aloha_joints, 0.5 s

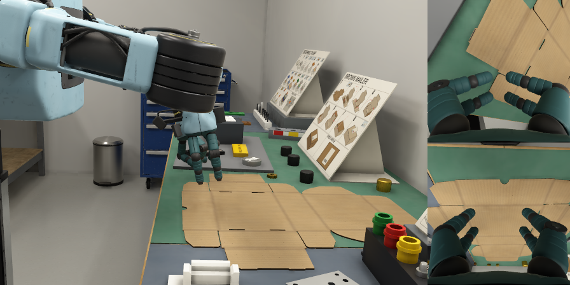R joints 80 25 -90 118 68 -92 3, 386 -20 95, 21 0 -98, 1 100 0, 76, tips 19 -46 131, 19 46 131, -19 46 131, -19 -46 131. L joints 77 74 -103 136 -127 55 14, 394 188 40, 35 -23 -91, 46 -80 38, 17, tips 19 17 109, 19 -16 109, -19 -16 109, -19 16 109. Torso joints 733. Base. Camera 315 -925 357, 9 97 -22, 100 -8 4
[1.341, 1.290, -1.800, 2.371, -2.219, 0.952, 0.239, 0.15, 0.019, 0.017, 0.109, 0.019, -0.016, 0.109, -0.019, -0.016, 0.109, -0.019, 0.016, 0.109, 1.388, 0.434, -1.566, 2.059, 1.181, -1.599, 0.057, 0.68, 0.019, -0.046, 0.131, 0.019, 0.046, 0.131, -0.019, 0.046, 0.131, -0.019, -0.046, 0.131, 0.733, 0.000, 0.000, 0.000]

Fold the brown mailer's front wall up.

[1.342, 1.290, -1.800, 2.370, -2.218, 0.952, 0.239, 0.15, 0.019, 0.017, 0.110, 0.019, -0.017, 0.109, -0.019, -0.017, 0.109, -0.019, 0.017, 0.109, 1.333, 0.440, -1.626, 2.036, 1.099, -1.541, 0.053, 0.68, 0.019, -0.046, 0.131, 0.019, 0.046, 0.131, -0.019, 0.046, 0.131, -0.019, -0.046, 0.131, 0.733, 0.000, 0.000, 0.000]
